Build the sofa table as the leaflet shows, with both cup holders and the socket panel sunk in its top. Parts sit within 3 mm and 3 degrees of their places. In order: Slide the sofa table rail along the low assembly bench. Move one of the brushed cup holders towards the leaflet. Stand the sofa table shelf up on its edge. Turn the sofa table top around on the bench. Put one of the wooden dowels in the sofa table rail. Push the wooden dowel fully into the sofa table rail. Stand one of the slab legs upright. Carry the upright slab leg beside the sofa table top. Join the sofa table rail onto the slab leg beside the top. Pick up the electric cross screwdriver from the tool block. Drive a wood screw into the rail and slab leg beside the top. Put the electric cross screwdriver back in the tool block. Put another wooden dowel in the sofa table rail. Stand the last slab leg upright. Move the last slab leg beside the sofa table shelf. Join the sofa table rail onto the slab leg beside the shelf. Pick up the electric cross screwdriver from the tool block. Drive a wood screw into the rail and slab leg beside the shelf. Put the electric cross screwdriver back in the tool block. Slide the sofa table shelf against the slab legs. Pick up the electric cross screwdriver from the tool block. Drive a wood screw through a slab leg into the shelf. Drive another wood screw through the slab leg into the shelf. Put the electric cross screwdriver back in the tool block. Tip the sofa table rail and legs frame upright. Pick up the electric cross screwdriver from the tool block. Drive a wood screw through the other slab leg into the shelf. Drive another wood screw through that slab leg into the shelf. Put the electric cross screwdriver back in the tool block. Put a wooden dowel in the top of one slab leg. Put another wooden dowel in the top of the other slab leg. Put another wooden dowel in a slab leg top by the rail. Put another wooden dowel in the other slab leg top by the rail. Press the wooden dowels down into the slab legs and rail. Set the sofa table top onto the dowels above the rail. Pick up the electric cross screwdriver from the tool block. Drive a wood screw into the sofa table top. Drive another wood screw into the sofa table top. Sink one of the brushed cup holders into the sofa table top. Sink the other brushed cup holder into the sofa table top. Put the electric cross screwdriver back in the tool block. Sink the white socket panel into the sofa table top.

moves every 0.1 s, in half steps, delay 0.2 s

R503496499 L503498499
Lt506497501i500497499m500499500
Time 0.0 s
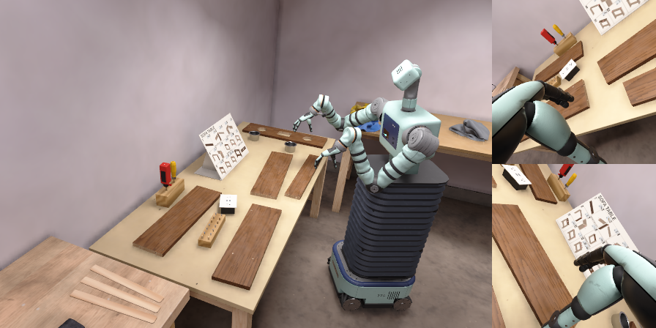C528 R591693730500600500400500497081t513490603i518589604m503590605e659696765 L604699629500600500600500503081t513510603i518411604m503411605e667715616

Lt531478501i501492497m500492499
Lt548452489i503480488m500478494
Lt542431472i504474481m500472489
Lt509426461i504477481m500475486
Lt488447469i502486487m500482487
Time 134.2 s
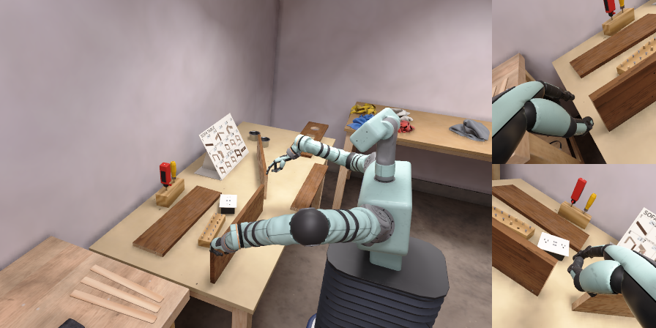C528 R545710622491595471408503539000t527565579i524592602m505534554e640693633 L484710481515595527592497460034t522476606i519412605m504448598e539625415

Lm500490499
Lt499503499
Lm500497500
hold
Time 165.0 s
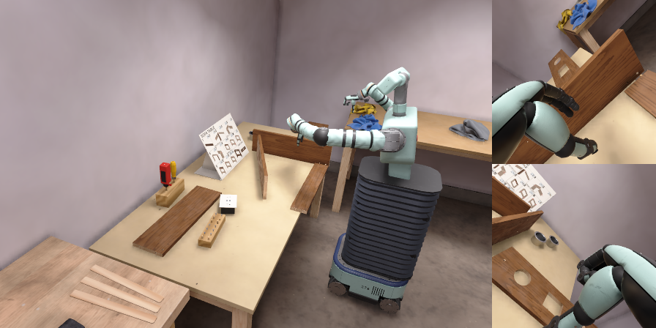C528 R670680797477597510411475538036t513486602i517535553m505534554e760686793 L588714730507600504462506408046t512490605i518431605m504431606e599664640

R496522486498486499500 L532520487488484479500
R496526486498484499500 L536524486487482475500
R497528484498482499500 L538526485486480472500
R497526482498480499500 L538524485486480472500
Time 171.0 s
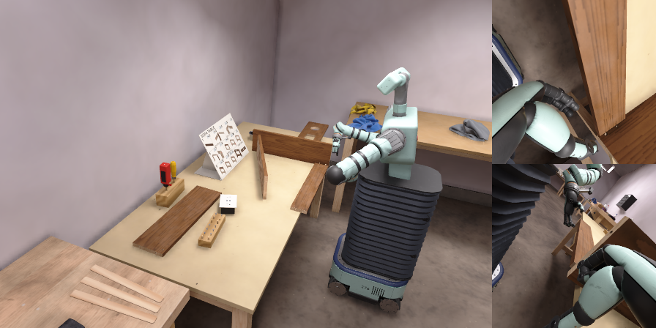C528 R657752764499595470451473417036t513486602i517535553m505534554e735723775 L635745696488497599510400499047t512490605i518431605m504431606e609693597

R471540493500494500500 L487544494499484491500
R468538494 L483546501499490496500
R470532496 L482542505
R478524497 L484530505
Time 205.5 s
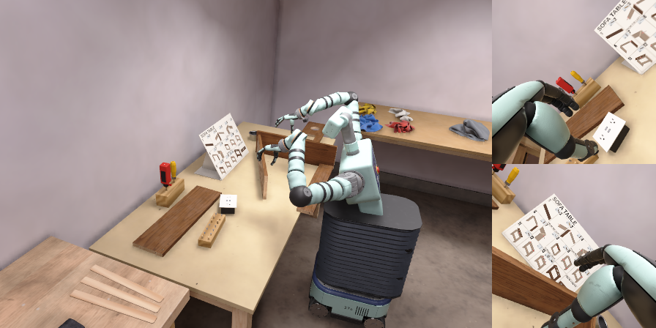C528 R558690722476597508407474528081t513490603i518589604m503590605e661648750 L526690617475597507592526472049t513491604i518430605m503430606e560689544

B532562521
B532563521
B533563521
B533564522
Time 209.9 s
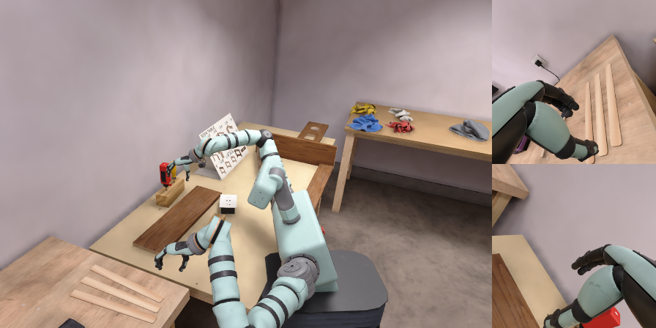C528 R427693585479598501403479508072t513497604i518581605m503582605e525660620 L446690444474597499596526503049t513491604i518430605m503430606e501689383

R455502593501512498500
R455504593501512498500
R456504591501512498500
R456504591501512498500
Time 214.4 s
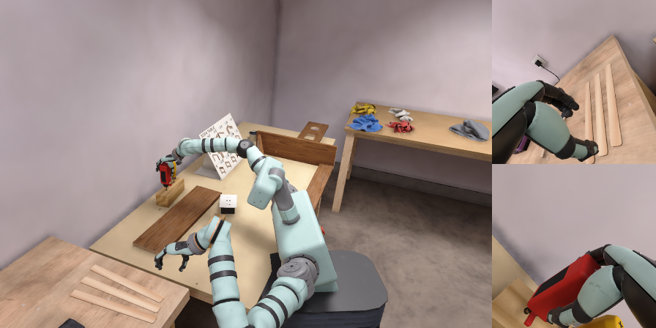C528 R402718634485599505406484530061t513505605i518583605m503574605e504671615 L446690444474597499597526503049t513491604i518430605m503430606e501689383

Rt500504500m500495500
Rt500504500m500495500
Rt500504500m500495500
Rt500504500m500495500
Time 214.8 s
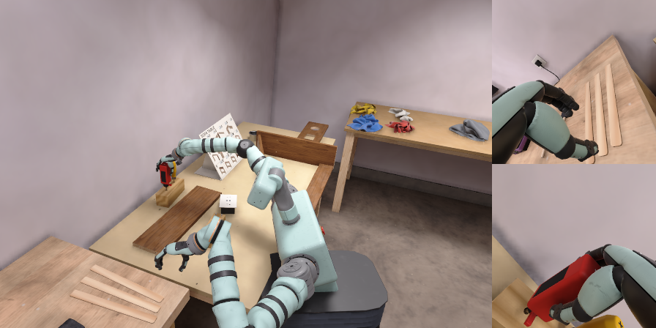C528 R402718634485599505406484530053t513509605i518583605m504568605e504671615 L446690444474597499597526503049t513491604i518430605m503430606e501689383

Rm500495500
Rt500499500m500499500
Rt500509499i500493501m500497499
Rt501520496i500486501m500493497
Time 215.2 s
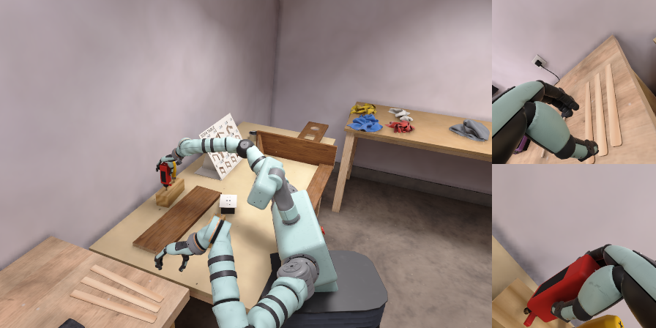C528 R402718634485599505406484530049t513512605i518583605m504565606e504671615 L446690444474597499597526503049t513491604i518430605m503430606e501689383

Rt502527493i499482501m500490497
Ri499488500
Rt502528492m500487497
Ri500496500
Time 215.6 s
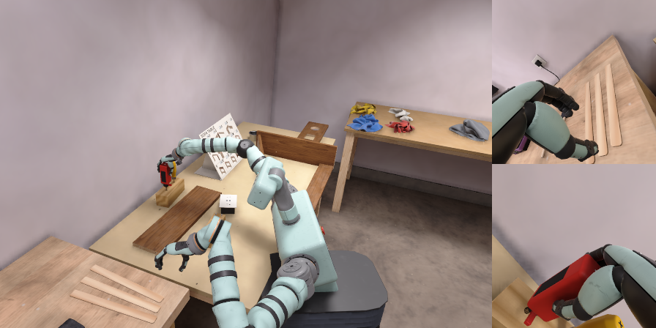C528 R403718634485599505406485530040t513515604i517570607m503564605e504671615 L446690444474597499596526503049t513491604i518430605m503430606e501689383

hold
Rm501487496
R502488501
R502478501
R503460499
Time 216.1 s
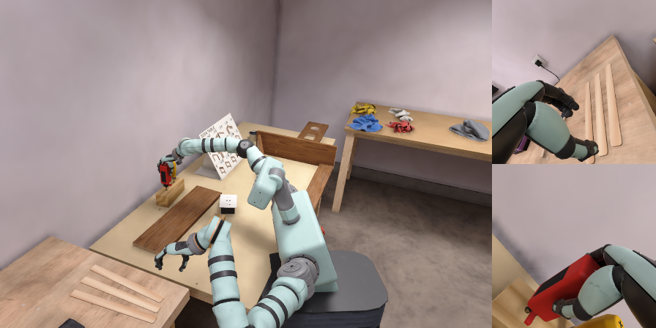C528 R403717634486599504406485530039t513515605i517568606m503564605e504671615 L446690444474597499597526503049t513491604i518430605m503430606e501689383

R503444497
R504436495
R506436496
R514442494
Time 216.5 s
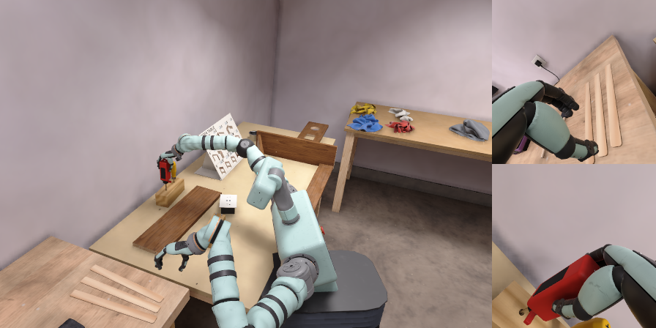C528 R402711635486599504406485530039t514515605i517568606m504564605e504670614 L446690444474597499597526503049t513491604i518430605m503430606e501689383

R527446488
R547454479
R561462474
R556474476t500527492
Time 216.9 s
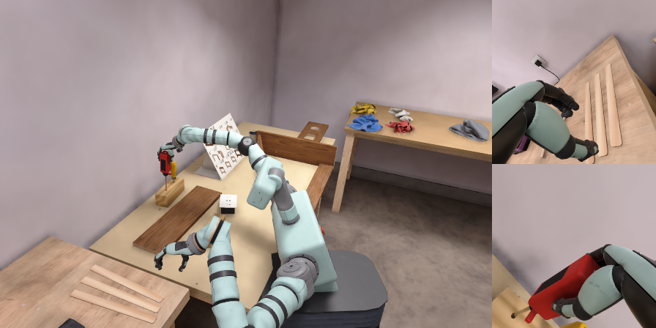C528 R405699633485599505406484530038t514516605i517568606m504564605e507666614 L446690444474597499597526503049t513491604i518430605m503430606e501689383

R540484481
R520490490
R508494494
hold
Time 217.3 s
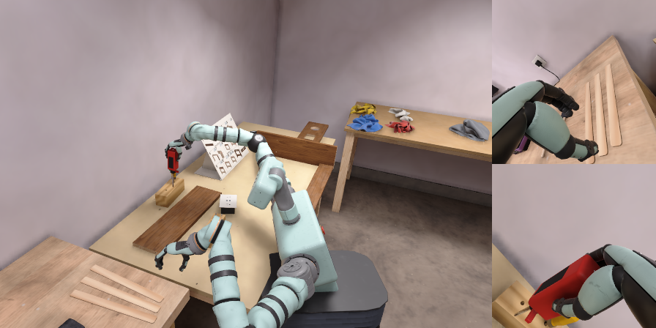C528 R415694629484599505406483530038t514516605i517568606m504564605e518667621 L447689444474597499596526503049t513491604i518430605m503430606e501689383

hold
hold
hold
B498502496
B493506485
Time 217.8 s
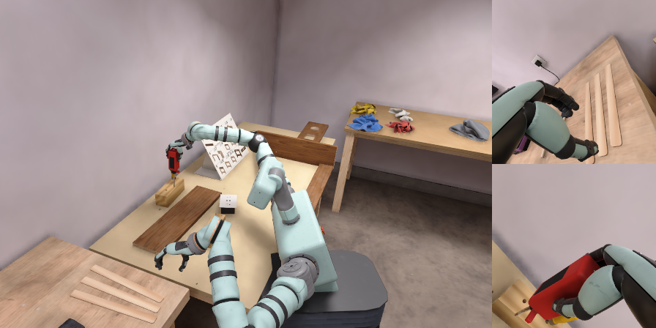C528 R416694628485599505406484530038t514516605i517568606m504564605e518667622 L446690444474597499597526503049t513491604i518430605m503430606e501689383

B486511471
B480517457
B475522445
B471526437
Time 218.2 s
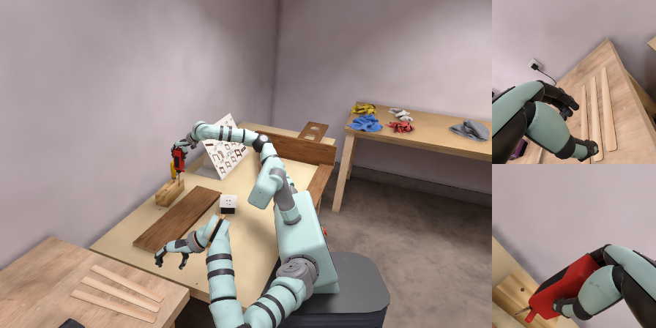C528 R425695634486599505407485534038t514516605i517568606m504564605e528667622 L446690448474597500597526498049t513491604i518430605m503430606e499689384

Rt499527492i501497500 B469527433
B470527432
B471526436
B474523443
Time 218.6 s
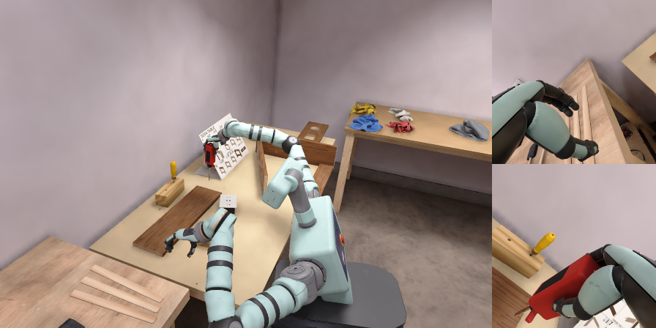C528 R465694649486599508415484551038t513516605i517568606m504564605e563667619 L451689463474597505594526480049t513491604i518430605m503430606e490689390

B479519454
B485513467
B492507482
hold
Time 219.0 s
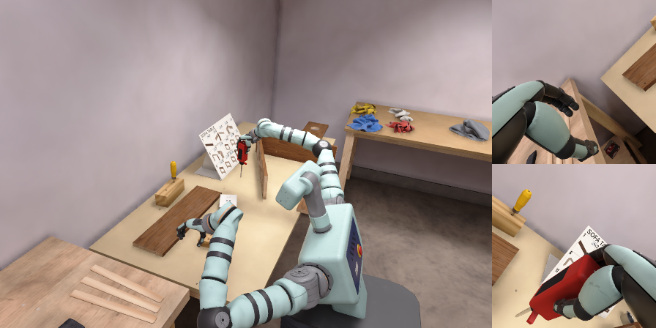C528 R504693656488599510426484565038t512516605i518567606m503565605e594667609 L458689475476597509589526464049t513491604i518430605m503430606e483689397

hold
hold
Rt502526492i500498500
hold
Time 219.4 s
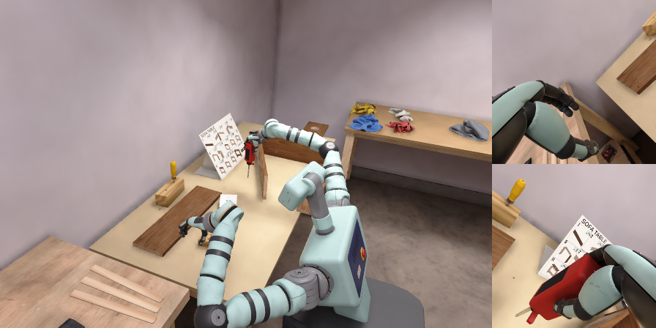C528 R510694657489599511428484567038t512516605i518567606m503565605e600667607 L458690478476597510588526461049t513491604i518430605m503430606e481689399

hold
hold
hold
R503494497
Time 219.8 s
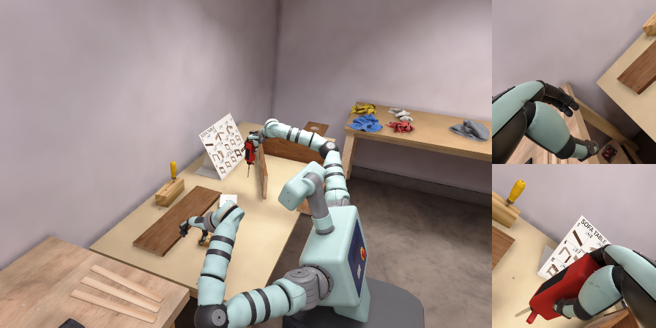C528 R511694657488599511428484567038t512516605i518567606m504565605e600667607 L459689478476597510588526461049t513491604i518430605m503430606e482689399

hold
R501496496 L503498497
R501498496e491488495 L501500498e499504502
Re494476494 Le502500501
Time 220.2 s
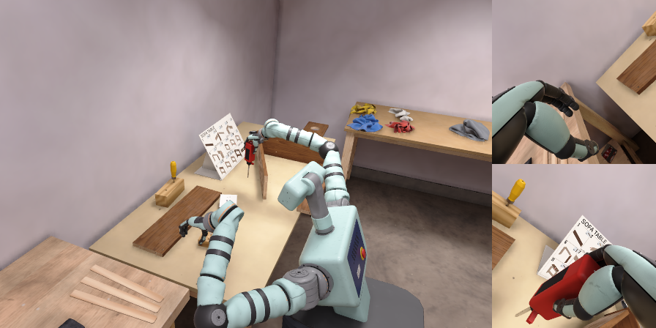C528 R510694657488599511428484567038t512516605i518567606m504565605e600667607 L458690478476597510588526461049t513491604i518430605m503430606e482689399

Re494466492 L501498496e505496497
R504496495e490460491 L503500497e508494496
Re489456490 Le509494497
Rt503526492i499498500e487450487 Le512492495
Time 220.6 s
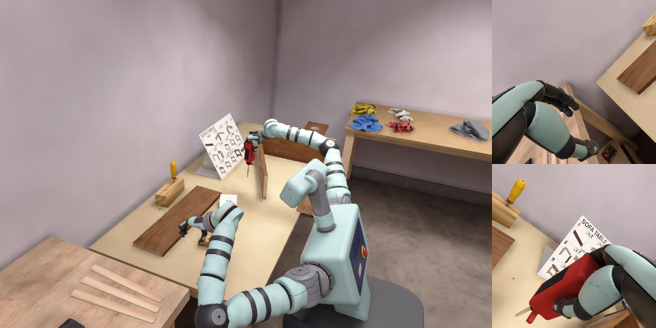C528 R510694657488599511428484567038t512516605i518568606m503565605e600663606 L458690478476597510588526461049t513491604i518430605m503430606e483688398

Re485450487 Le514492496
Re485454489 Le514492496
R503496497e483456488 L501498496e516492497
Re482458490 Le516492497
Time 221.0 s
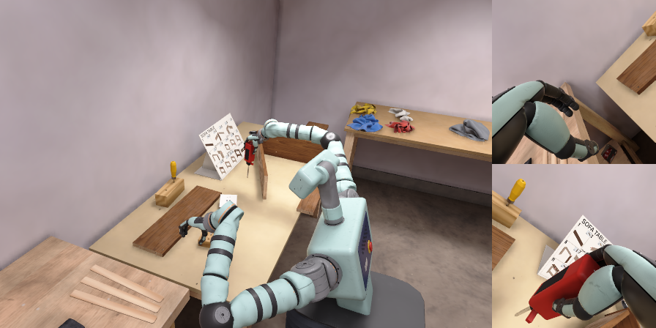C528 R510694657489599511428484567038t514516605i518568606m504565605e599652604 L458690478476597510588526461049t513491604i518430605m503430606e486685396

R503494497e482462490 Le516490497
Re482466490 Le513492498
R502494494e483476493 L503498497e511494499
Re487482494 L503496499e510494501
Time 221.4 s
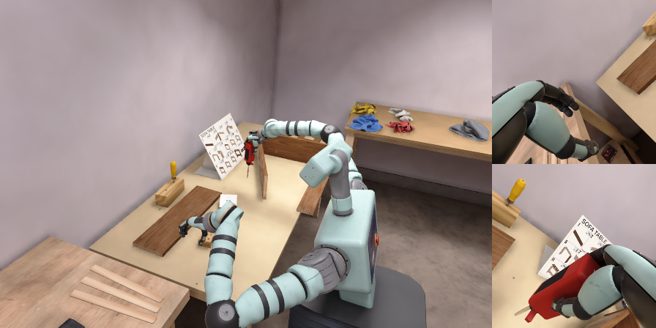C528 R510694657489599511428484567038t514516605i517568606m504565605e597643602 L458690478476597510588526461049t513491604i518430605m503430606e490682394

R503492497t500526492 L501494498e506496500
Le504498501
L503496497
hold
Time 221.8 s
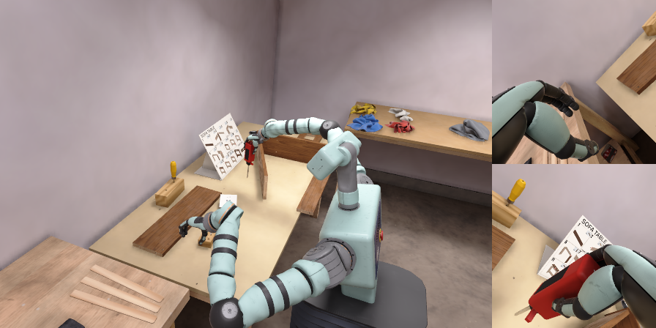C528 R510694657489599511428484567038t514516605i517568606m504565605e595638600 L458690478476597510588526461049t513491604i518430605m503430606e492680394

hold
hold
hold
R509482492502504501500
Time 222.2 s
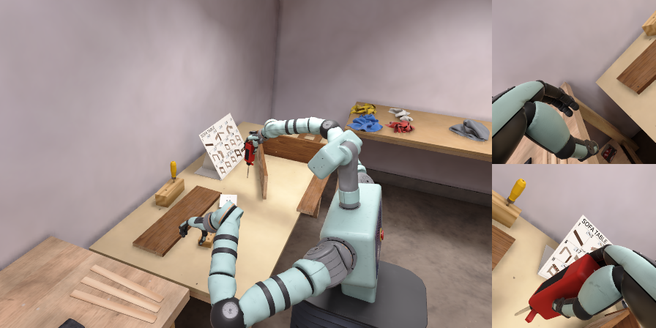C528 R510694657489599511428484567038t514516605i517568606m503565605e595638600 L458690478476597510588526461049t513491604i518430605m503430606e492680393

R515472486502508501500
R525464474500514500500
R533462464499518497500
R535466450494522498500t499526492i501497500m500486497e532476491
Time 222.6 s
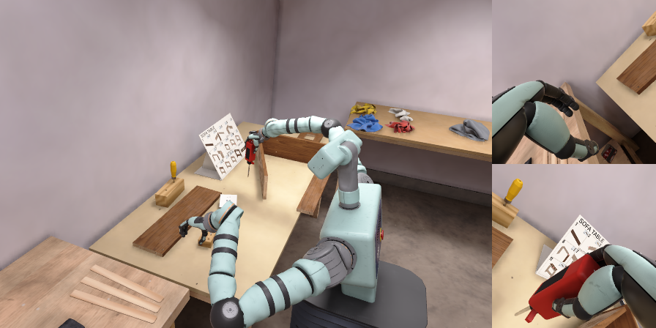C528 R511693657489599512429484569038t514516605i517568606m504565605e597635600 L458690478476597510588526461049t513491604i518430605m503430606e492679393

R532476439489522496500e531486495
R518496430485516495500
R499518424480510496500
R476536425478500495500
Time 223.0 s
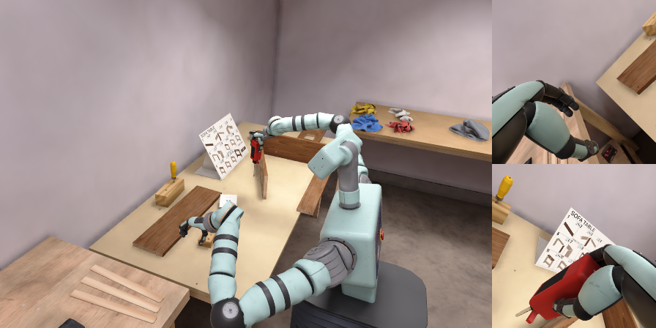C528 R518686646491599509441488580038t513516604i518568606m503565606e605630598 L459690478476597510588526461049t513491604i518430605m503430606e492679393

R459546426480492496500e456512500
R445544430484484499500e451526507
R437540434487478500500e444530505
R432532432494474500500e436526496
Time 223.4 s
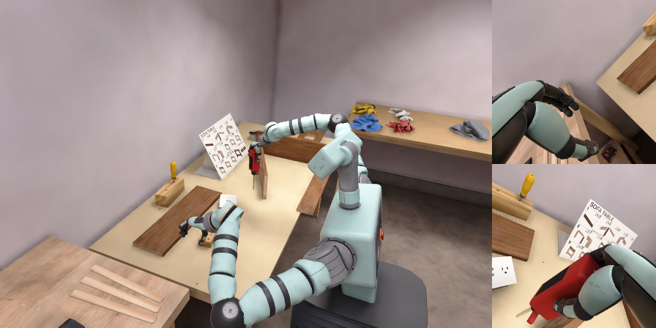C528 R514694630494600495442501582038t512516604i518568606m503565606e600629597 L458690478476597510588526461049t513491604i518430605m503430606e492679394

R428524430497472501500e430522488
R427516428503470503500e439532493
R427508426507468504500e450564511
R444500440509472505500e472578522
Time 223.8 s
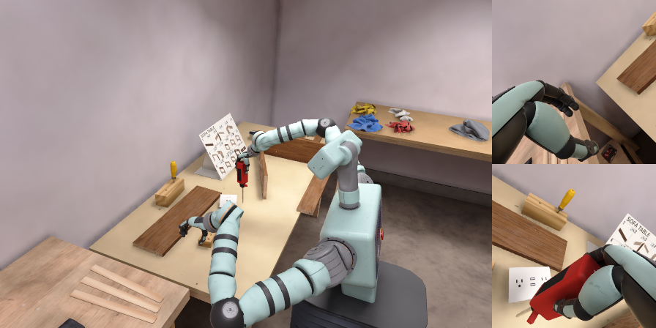C528 R498703615497599488428506569038t512516604i518568606m503565606e588634596 L458690478476597510588526461049t513491604i518430605m503430606e492679394

R476494471506486506500t502526492i499498500m501485496e488552517
hold
hold
hold
